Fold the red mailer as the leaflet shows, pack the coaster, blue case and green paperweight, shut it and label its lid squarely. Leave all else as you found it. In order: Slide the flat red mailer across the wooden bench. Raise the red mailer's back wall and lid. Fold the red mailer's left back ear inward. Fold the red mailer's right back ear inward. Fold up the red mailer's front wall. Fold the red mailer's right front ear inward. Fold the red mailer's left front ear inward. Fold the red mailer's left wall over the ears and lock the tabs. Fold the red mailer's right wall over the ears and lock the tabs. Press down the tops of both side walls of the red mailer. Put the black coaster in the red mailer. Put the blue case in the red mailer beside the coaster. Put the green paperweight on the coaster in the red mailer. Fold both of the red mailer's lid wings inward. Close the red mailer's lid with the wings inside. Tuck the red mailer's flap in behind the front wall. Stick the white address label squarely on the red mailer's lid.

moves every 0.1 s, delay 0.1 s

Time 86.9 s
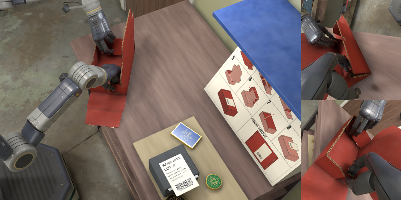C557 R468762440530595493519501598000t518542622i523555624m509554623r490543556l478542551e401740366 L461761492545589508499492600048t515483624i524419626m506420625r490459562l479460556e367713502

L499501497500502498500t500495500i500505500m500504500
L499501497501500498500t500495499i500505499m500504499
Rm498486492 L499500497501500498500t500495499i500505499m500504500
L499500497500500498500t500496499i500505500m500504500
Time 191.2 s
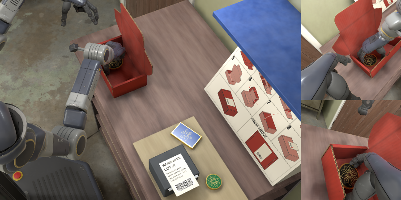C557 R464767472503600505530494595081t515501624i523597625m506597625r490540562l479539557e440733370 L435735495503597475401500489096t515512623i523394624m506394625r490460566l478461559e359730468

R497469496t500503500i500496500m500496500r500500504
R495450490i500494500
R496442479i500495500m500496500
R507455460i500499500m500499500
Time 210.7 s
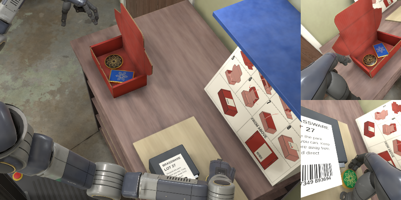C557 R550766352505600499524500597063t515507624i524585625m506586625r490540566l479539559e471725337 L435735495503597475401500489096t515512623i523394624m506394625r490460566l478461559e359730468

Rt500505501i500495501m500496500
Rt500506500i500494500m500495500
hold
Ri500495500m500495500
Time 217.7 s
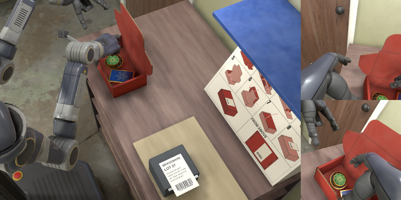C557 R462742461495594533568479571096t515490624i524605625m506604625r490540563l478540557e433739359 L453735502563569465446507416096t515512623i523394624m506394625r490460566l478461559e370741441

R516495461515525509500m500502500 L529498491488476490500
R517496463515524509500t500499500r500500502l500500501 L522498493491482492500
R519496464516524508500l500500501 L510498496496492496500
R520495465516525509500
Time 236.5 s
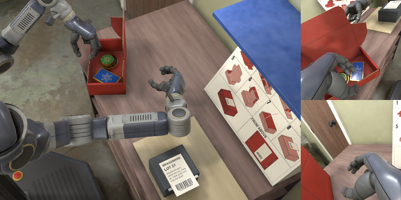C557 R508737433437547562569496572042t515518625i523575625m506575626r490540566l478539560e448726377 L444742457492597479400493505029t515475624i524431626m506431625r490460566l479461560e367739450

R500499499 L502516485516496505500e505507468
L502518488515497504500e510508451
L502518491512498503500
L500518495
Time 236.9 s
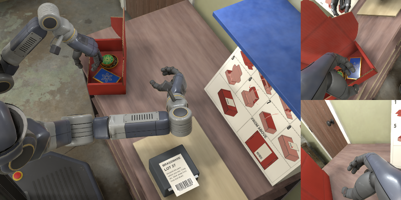C557 R509737433437547562569496572042t515518625i523575625m506575626r490540566l478539560e448726377 L445749452487599500401487498029t515475624i524431626m506431625r490460566l479461560e372742428

L498519498
L498520499
L498520501
L498516500t500495500i500506500m500505500
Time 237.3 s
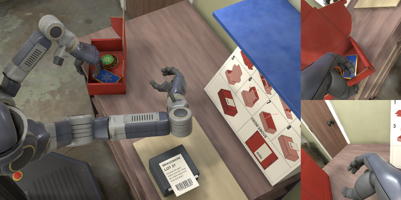C557 R509737433437547562569496572042t515518625i523575625m506575626r490540566l478539560e448726377 L445758452486599501401486497029t515475624i524431626m506431625r490460566l479461560e377739407

L499508499
Lt500495500i500506500m500505500
Lt500496500i500506500m500505500
Lt500496500i500506500m500505500
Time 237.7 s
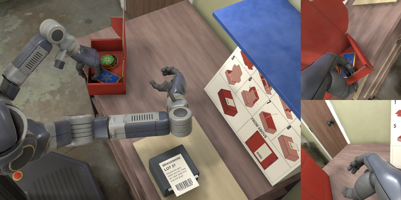C557 R509737433437547562569496572042t515518625i523575625m506575626r490540566l478539560e448726377 L445760452486599501401486497016t515469624i524438626m506437626r490460566l479461560e377738405

Lt500496500i500507500m500506500
Lt499496500i499507500m500506500
Lt499496500i499507500m500506500
Lt500496500i499502499m500506500
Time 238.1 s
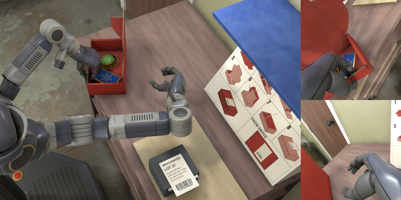C557 R509737433437547562569496572042t515518625i523575625m506575626r490540566l478539560e448726377 L445760452486599501401486497004t515464624i524446627m506445626r490460566l479461560e377738405

Lt500496500i500500499m500505500
L501500498500498500500t500499500i500501499m500501499
L507500495500495500500t501487495i499508497m499505496r500500499l500500499
L512499493500492500500t503474489i497513495m499511494r500500497l500500497
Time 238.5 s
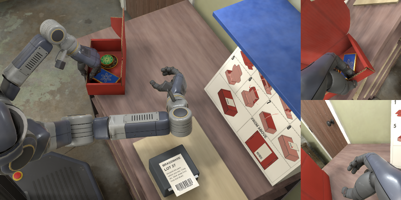C557 R509737433437547562569496572042t515518625i523575625m506575626r490540566l478539560e448726377 L446760451486599500401486494000t514464625i523450625m506449625r490460566l479461560e377738405

L514499493501490500500t505464481i495517492m499515491
L514499493501490500500t505465482r500500497l501500497e504499499
L514499492500491500500t505465482r500500497e506499498
L514499492500491500500m500514492r500500497l501499498
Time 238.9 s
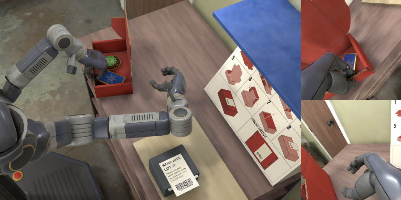C557 R509737433437547562569496572042t515518625i523575625m506575626r490540566l478539560e448726377 L453760448486599499403486479000t514463624i525451625m505450624r490460562l479461556e378737405

L513499492500491500500r500500497l500499498
L513499493500491499500
L513499493500490500500r500499497l500500498
L513499492500490500500
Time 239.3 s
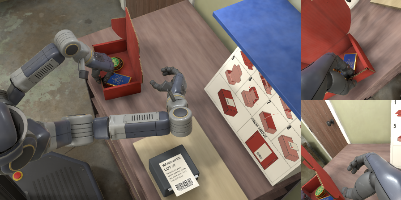C557 R509737433437547562569496572042t515518625i523575625m506575626r490540566l478539560e448726377 L459760445486599497407486465000t514463624i525451625m505450624r490460559l479460554e382736401

L513499492500491500500l500499498
L510499494500493500500r499499499
L505499497
hold
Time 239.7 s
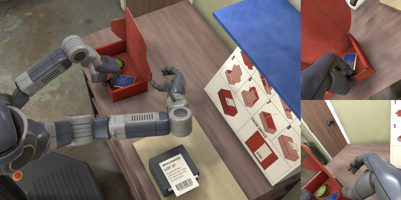C557 R509737433437547562569496572042t515518625i523575625m506575626r490540566l478539560e448726377 L464760443487599496411486456000t514463624i525451625m505450624r490459557l478459552e385734398

Lr500499499l500500499
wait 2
R499499500
R498499501
L498499501
hold
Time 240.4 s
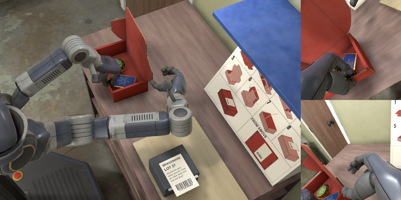C557 R508737433437547562569496572042t515518625i523575625m506575626r490540566l478539560e448726377 L464760443487599496411486456000t514463624i525451625m505450624r490458556l478459551e385734398

L499499500t506464481i493517491m500513492r500499499
hold
L499499499500499500500
R498499500 L501499499500498500500t506465482i493517492
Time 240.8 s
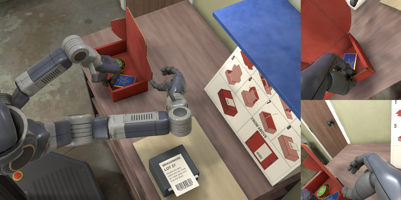C557 R509737433437547562569496572042t515518625i523575625m506575626r490540566l478539560e448726377 L464760443487599496412486455000t514462624i525451625m505450624r490457556l478459551e385734398

R496500500499500501500 L503499498500497500500
R495500499 L503499498500496500500
R494500499 L503499498500495500500
R494500499499500501500 L502502498
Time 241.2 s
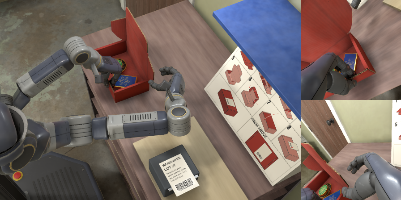C557 R507737433437547562569498572042t515518625i523575625m506575626r490540566l478539560e446727377 L465760442487599495414486450000t514463624i525452625m505450624r490457555l478459551e387733396

R495500499 L500506499
R495500500 L499509500
R496500500499500501500 L499512500
R498500500 L498512500499500501500t506465482m500514492
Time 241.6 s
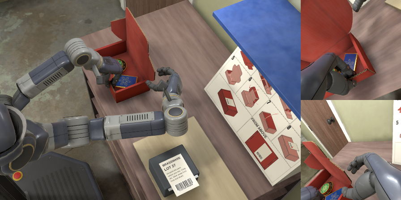C557 R505737433436547561569500572042t515518625i523575625m506575626r490540566l478539560e445727376 L466760442488599495414488450000t514463624i524453625m505451623r490457555l478459551e387733396

L498512500
hold
hold
hold
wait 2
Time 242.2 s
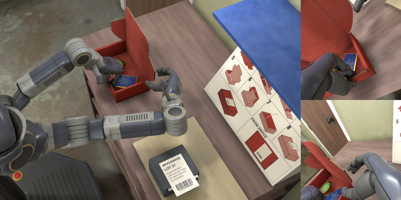C557 R505738433436547561569500572042t515518625i523575625m506575626r490540566l478539560e445727376 L466761442488599495415487450000t514464624i524453625m506452623r490457555l478459551e387733396

hold
R500500501
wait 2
R491500494500501500500
R482500488500502500500
R478501487
R479502490
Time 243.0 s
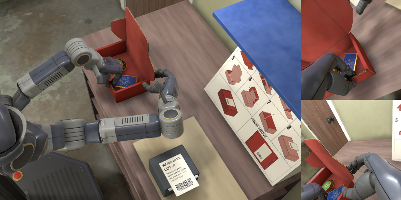C557 R500738430437547562571500571042t515518625i523576626m506575626r490540566l478539560e438731373 L466761442488599495415487450000t514464624i524454624m506452623r490457555l478459551e387733396

R480504494500498500500e485507493
R481504498500495500500i501498500
R483503503500493500500i501497500
R486501507500491500500
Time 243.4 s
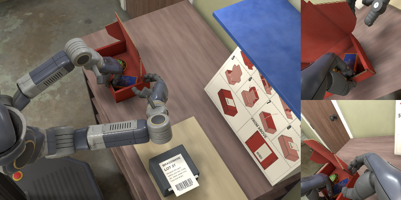C557 R492739427435547560568500573043t515518625i524577626m506575626r490540566l478539560e434734370 L466761442488599495415487450000t514464624i524454624m506452623r490457555l478459551e387733396

R490499513500490500500
R494496517500490500500i500496499
R497496518500491500500
R500496517500492500500
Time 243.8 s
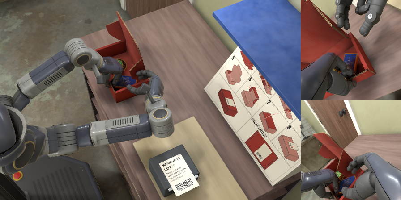C557 R488739432428547551557500582041t515518625i524573625m506575626r490540566l478539560e438731374 L466761442488599495415487450000t514464624i524454624m506452623r490457555l478459551e387733396

R501497513500494500500i500501501
R500498509500495500500i500503501
Rm500502500
Ri501503500
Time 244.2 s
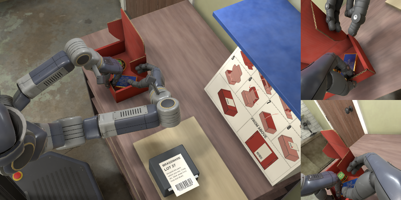C557 R489738436423546544550500586040t515518625i523573625m506573625r490540566l478539560e442728377 L466761442488599495415487449000t514465624i524454624m506452623r490457555l478459551e387733396

R499500502i501503500m500503500
Ri501503500
Ri500503500m501503500
Ri500503500
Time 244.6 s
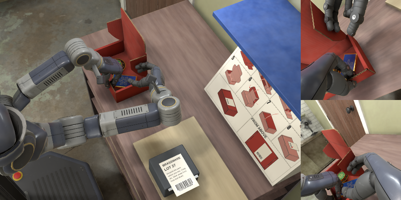C557 R489738436424547544550500586041t515518625i524574625m506574625r490540566l478539560e442728377 L466761442488599495415487449000t514465624i524454624m506452623r490457555l478459551e387733396

Rm501503501
hold
hold
hold
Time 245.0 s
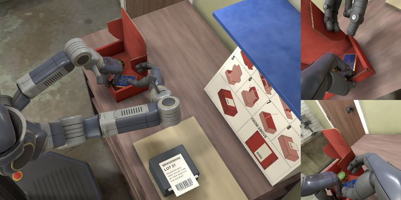C557 R489738436424547545550500586042t515518625i524576625m506575625r490540566l478539560e442728377 L466761442488599495415487449000t514465624i524454624m506452623r490457555l478459551e387733396

R505500496502499498500
R511500491504499497500i500501501 L498510499t504472488i495511494m499509495
R515501488505499497500m500500499 L499505499t501490497i498504498m500503498
R515500488505500498500m500499500 L499500499t500501500i499499500m499499500
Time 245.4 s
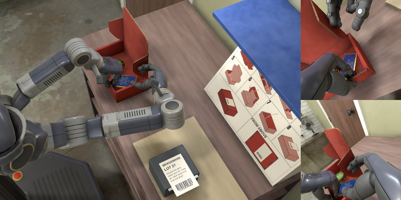C557 R493738433425547546549494587043t515518625i524576626m507577626r490540566l478539560e445728376 L466761443488599494415486449000t514466625i526454624m507453623r490457555l478459551e387733396

R511497491504500498500 L499498499t499502500i499498501m498498500
R507495494503500498500i500499500m500499500 L498495499501501499500t500502500i500497501m500497500
R506494497503500498500 L495477501503503492500t500503499i500496500m500496500
R506495498503500498500 L490460503503506486500t501509499i500484500m500487501r500502504l500501504
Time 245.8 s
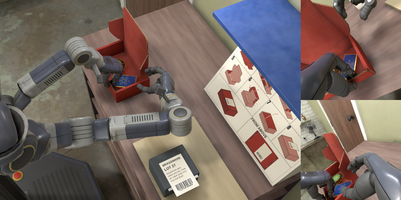C557 R497736430426546549549488586043t515518625i524576626m507576625r490540566l478539560e448727376 L466756443492600497413491451003t514469625i524451625m506449623r490457555l478459551e386733396

R506495498503500498500i500499499 L480463503494511485500t501516500i500471499m500478502r500501503l500501503
R506495499503500498500 L471476504485517487500t501512500i501476498m500480502r500502506l501502505
R507496502503500498500 L468487512482519488500t500505500i499487499r500501504l500500503e503507516
R506497504503500498500 L469494520481519488500i499497501l500500503e512508522
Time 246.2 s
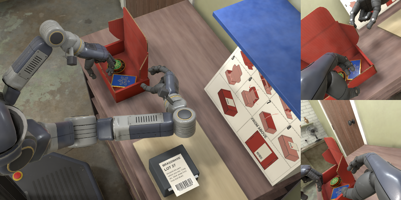C557 R501734430427546551548482586042t515518625i524575625m507576625r490540566l478539560e451725376 L455744445510597480404504471042t515482624i525424625m506426625r490460562l478460556e381736402

R505497505503500498500 L471498525482518488500i499500501r500500502l500500503
R503498506503500498500 L471501527482518488500r500500502l501500502e486516556
R501499507503500499500 L474502529483515490500r500500502e463514568
R499499507502500499500 L483498533487510494500r500500502l501500501e456505572
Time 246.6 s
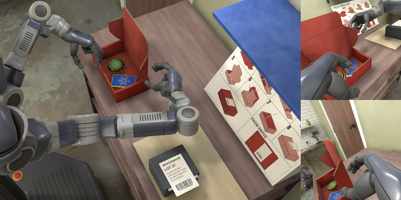C557 R503734433428545553548477585042t515518625i524575625m507576625r490540566l478539560e453724377 L444744455517586452401516495042t515482624i524424626m506425625r490460564l479460558e376742424

R498499506502501499500 L492494536490506497500r500500502
R498500505503501498500 L494494540490504498500l500501501
R498501506503500498500 L494493547488505497500
R497501508503500498500 L496492553487506497500e486475567
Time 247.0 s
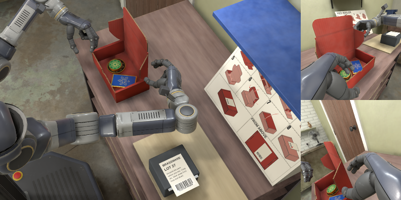C557 R502734436429545555547473584042t515518625i524575625m507576625r490540566l478539560e452724377 L441741473515576437402520500042t515482624i524424626m506425625r490460566l479461560e363737453

R495501509503500499500 L502491556487506497500e498470566
R495501506503500499500 L510491553487506496500e513468559
R498500502 L522492544488505496500e527467551
L531494534489505497500
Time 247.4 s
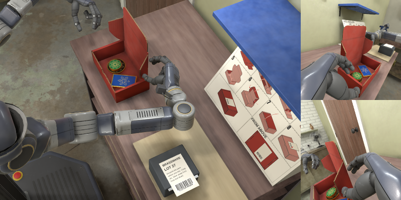C557 R501734440430544556547469583042t515518625i524575625m507576625r490540566l478539560e450724378 L445736496512561422403526505042t515482624i524424626m506425625r490460566l479461560e367723480

L536496522490505498500
L537497512491504498500
L536498504492504499500
L537499486494503499500
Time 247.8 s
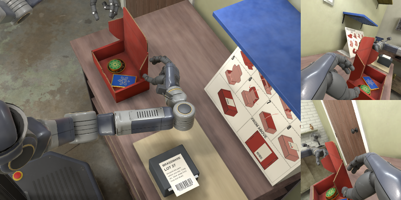C557 R501734440430544556547469583042t515518625i524575625m507576625r490540566l478539560e450724378 L462734503507549413405529509042t515482624i524424626m506425625r490460566l479461560e388711491

L534500472495502499500
L519501479
L505499492
hold
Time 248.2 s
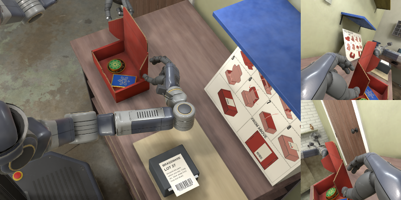C557 R501734439430544556547469583042t515518625i524575625m507576625r490540566l478539560e450724378 L471734496506545411405531509042t515482624i524424626m506425625r490460566l479461560e394712489

hold
L499500499
hold
R500499498
R499499497
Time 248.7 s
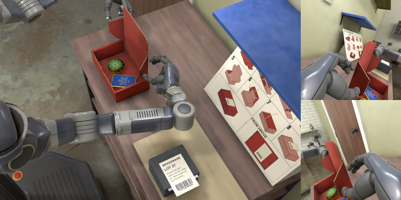C557 R501734440430544556547469583042t515518625i524575625m507576625r490540566l478539560e450724378 L471734496506545411405531509042t515482624i524424626m506425625r490460566l479461560e394712489

hold
hold
hold
R492499510498506503500t500502500 L504499488499495504500t500499500i500501500e487512494
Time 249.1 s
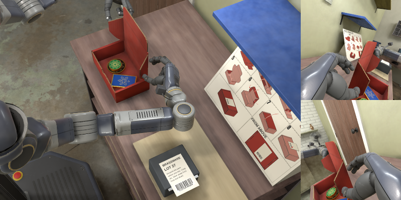C557 R501734439430544556547469583042t515518625i524575625m507576625r490540566l478539560e450724378 L471734496506545411405531509042t515482624i524424626m506425625r490460566l479461560e394712489

R485498519496511506500t500507499i500498500m499497499r500500499l501500499 L508498478497490507500t501494500i500503500m500502500r500500499l500500499e476524486
R485497519496510507500t500503500m500497500r499500500l501500500 L507496477496490506500t500497500i500504500m500503500r499500500l501500500e481522486
R490497515497507506500t501505499m500498500 L507496482497493506500t501495500l500500499
R494499510498506503500t502513498i499494500m500494499r500500498l500500498 L505498487499494504500t501488498i500506499m500505499r500500497l500499498
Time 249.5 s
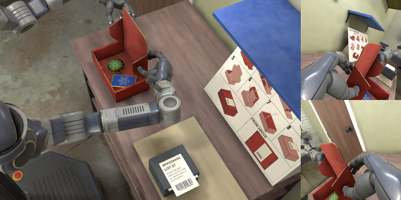C557 R496733447435542563560479577037t513521624i524573625m507573625r490540566l479539559e440727379 L475733488513542410402521495036t514479624i524428626m506428625r490460566l479461559e385721483

R494499505499506500500t502508499i500497500m500497499r500500497 L502499490500494501500t502491498i500504499m500503499l501500497
R490498500502506497500i500497500m500498500l500500497e481506497 L496499491502495497500t502494499i500504499m500503499l501499497
R486499497504505493500t502504499i500496499m500499500r500501498 L490499490504496493500i500503500m500502500r500500497
R482501494506503488500m500498500 L484501488506497488500r500499498l500499498
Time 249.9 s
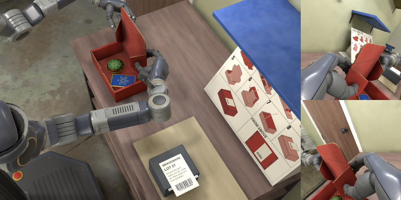C557 R493733448442543569566475571028t514526624i523570625m506569624r490540563l479539556e432730377 L474733484522543413404525488027t514473623i524431625m506432624r490460562l479460556e380726477

R480504491508500485500t502505500 L481504487508499485500i500503500l500500499
R479507489509499484500t501504500i500499500 L480507487509500484500t501496499m500501500
R480510489508500485500 L481510488508501484500l500500501
R486507493505500490500t500503499i500497500m500499500 L488508492505501490500t500496500i499504499m500501500r500500501
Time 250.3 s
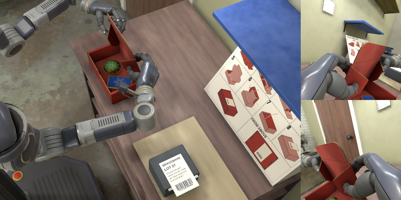C557 R485736445453547575559453566025t515529624i524570625m506568624r490541562l479539556e423736366 L466736480534547418412547491024t515472623i524432625m506433624r490459561l479460555e374733466

Ri500496500 Li499505499m500501500
Rt500503500i500495500m500498500 L499502498t500495500i499506499m500502500
R499501500t500504500l500501500 Lt500494499i500507499m500503500r500500499l501500499
Rt500506499i499495499m500498500r500500499 Lt499493498i499508498m500504499
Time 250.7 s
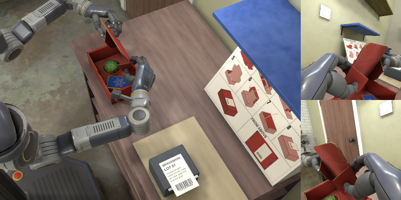C557 R484737444455547576557450565023t515529624i524568625m506566624r490541562l478540556e422737365 L465737479535547419414550492020t516469623i524433625m506435624r490459562l479460556e374734465

Rt500508498i499493498m500497499l500501499 Lt499492498i499509498m500504499r500499498l500500499
Rt500509498m500496499r500500499 Lt499491498i499509498m500504499l500500499
Rt500510497i499493498r500500499l501500499 Lt500490498i499510498r500499498l500500499
Rt500510497i499492498m500497499r500501498l501500499 Lt500489497i499510498m500504499l500499498
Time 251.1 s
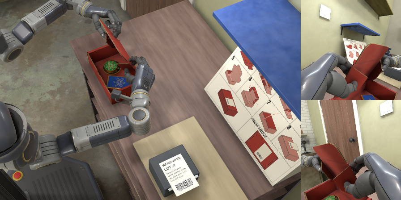C557 R483737444454547576557450565017t515532623i524567625m506563624r490541561l478540555e422737365 L466737479535547419414550492013t515466623i524435625m506439623r490458560l479460554e374734465

Rm500497499r500501498l500500498 Lt500493498i499508498r499499498
Rt499506499i499493499r500501497 Lt499498499i499506499m500501500r499499498l500499498
Rl500501498 Lt499501500i499504499m500499501r500499498
Rr500501498 Lt499502501i500503500m500498501r500500499
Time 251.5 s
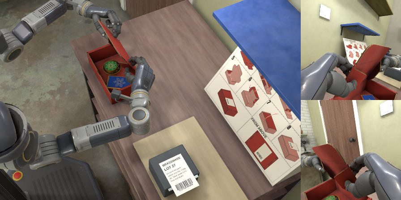C557 R483737444454547576557450565014t514534623i523565625m506561623r490542558l478541553e422737365 L465737479535547419414550492012t515465623i524436625m506440624r490457557l478458552e374734465

Ri500495499m500499500r500501498l500501498 Lt499502501i500502500r500501501l501501501
Rt499503500i500496500m500500501 Lm500498501r500501502l501501502
Rt499500500i500497500 Lt500501500i499502499r500501503l501501503
Rt499499500i500498500m500501501r500499501l501499501 Lr500501503l500501503
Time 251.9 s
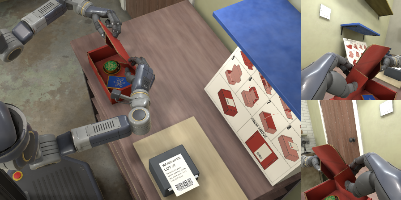C557 R483737444454547576557450565015t514534624i524565626m507562624r490543556l478542551e422737365 L465737479535547419414550492017t514469624i524435626m506438625r490458559l479459554e374734465

Rt500499500r500499503l501499502 Lm500499500r500501503
Ri499499499m500502500r500499504l501499503 Li500502500r500501503l500501502
Rt501500500r500499504l500499503
Rm500501501l500499503 Lt501500500i500502500r500500502l501500502
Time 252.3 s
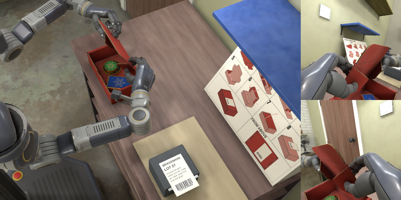C557 R484737444454547576557450565018t514531624i524566625m507563624r490542560l479540554e422737365 L465737479535547419414550492019t514470624i524435626m506437625r490460563l478461557e374734465

Rr500499503l500499503
hold
Rt500499500 Lt500499500r500500501
Ri500499500m500501500r500500501l501500501
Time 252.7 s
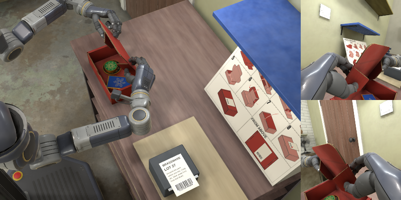C557 R484737444454547576557450565020t514530624i524566625m507564625r490541563l478539557e422737365 L465737480535547419414550492020t515471624i524435626m506437625r490460564l479461558e374734465

R498503499502500496500r500500501 L499502498502500496500
R497507499504500492500t500501500r500500501l500500501 L497506497505500492500t500499500l500500501
R493511497506499489500t500502500i500498500m500499500 L493511495506499489500
R489514494507499487500t499504499i500497499m500499499 L489514493507499487500
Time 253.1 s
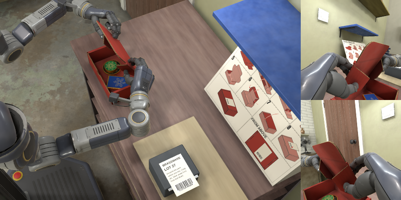C557 R482740444459547578550441563022t515529624i524567626m507564625r490541564l478539558e421738362 L464739479540548422419559495021t515471625i524434626m506437625r490460565l479461559e374735462

R487515493507500486500t499503499r500500499l500500499 L487515492507500486500
R487516493507501487500i500497500 L487516492506500487500
R492511495504500492500t500503500i499496500m500499500 L491511494504500492500
R497504497t501507499i499495499m499497499r500500498l501501498
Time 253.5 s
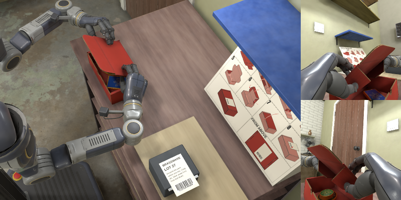C557 R478745441467547582539428557021t513529624i524566626m507565625r490541563l478539557e418740354 L460745476549546426431572500021t514471625i524434626m506436625r490460565l479461559e373738456

R499501499t501505499i499497499m500498500r500500497
Rt501504499
Rt501502499m500499500
R499501498499499500500t500501500i500499500 L499501499501502502500t500499500i500501500m501500500
